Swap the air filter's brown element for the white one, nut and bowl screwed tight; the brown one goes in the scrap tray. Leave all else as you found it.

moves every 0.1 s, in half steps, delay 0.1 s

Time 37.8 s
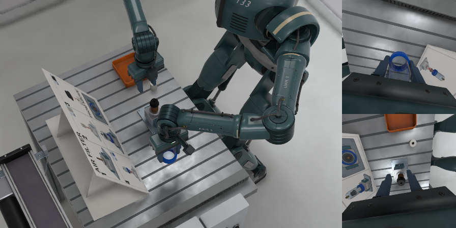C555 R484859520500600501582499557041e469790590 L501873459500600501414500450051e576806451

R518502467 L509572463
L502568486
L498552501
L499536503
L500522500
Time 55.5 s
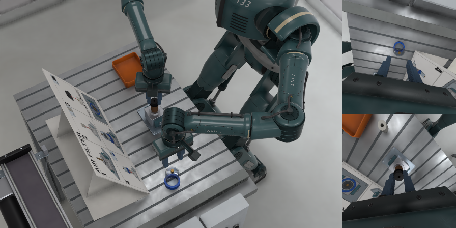C555 R488867515500600501600500502023e469802587 L503857452500600500414500450042e579799451

hold
hold
R500500500500500500510
R500500500500500500508
hold
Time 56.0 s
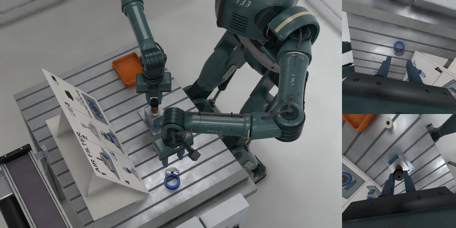C555 R488867515500600500600500505031e469802587 L503857452500600500414500450042e579799451

R500500500
R500500500500510500500
R500500500500550500500
R500500500500594500500
R500500500500620500500
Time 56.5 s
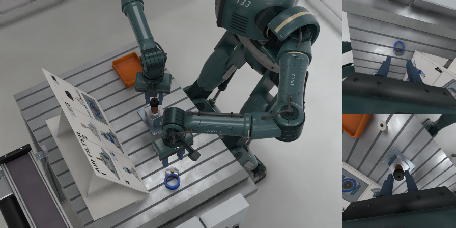C555 R488867515500600500596500471031e469802587 L503857452500600500414500450042e579799451

R500500500500624500500
R500500500500626500500
R500500500500626500500
R500500500500626500500
R500500500499624498500e500490500
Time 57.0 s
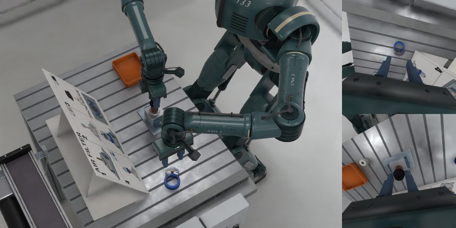C555 R488867515500600500516500401031e469802587 L503857452500600500414500450042e579799451

R500500500499624498500
R500500500500624500500
R500502500502626499500
R500500500500626500500
R500500500500626500500
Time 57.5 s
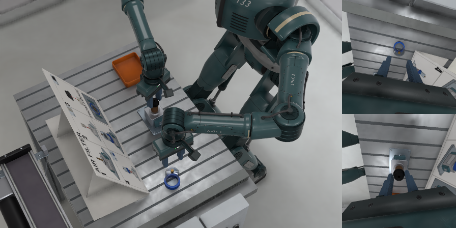C555 R488867515500600500418500443031e469800587 L503857452500600500414500450042e579799451

R500500500500624500500
R500500500500626500500
R500500500500624500500
R500500500500624500500
R500500500500626500500
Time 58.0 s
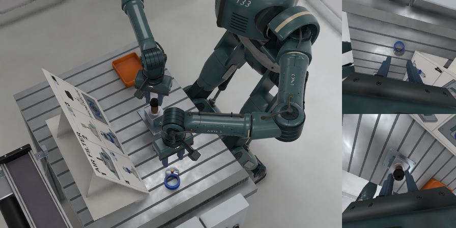C555 R488867515500600500412500548031e469799587 L503857452500600500414500450042e579799451

R500500500500626500500e503486496
R500500500500624500500
R500500500499624498500
R500502500499618498481
R500500500502576499500
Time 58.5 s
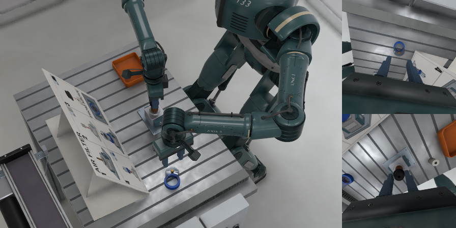C555 R488868515500600500503500600029e469797586 L503857452500600500414500450042e579799451

R500500500502530499500
hold
R500500500500492500500
R500498500500450500500
R500498500500404500500
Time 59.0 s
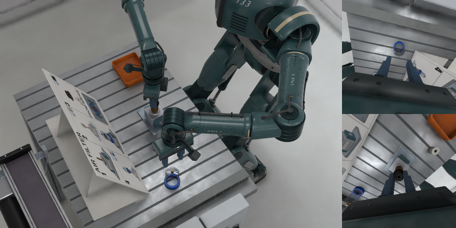C555 R488868515500600500503500600024e470797586 L503857452500600500414500450042e579799451

R500498500500380500500
R500498500500376500500
R500498500498376501500
R501498502498376501500
R501498502500376500500
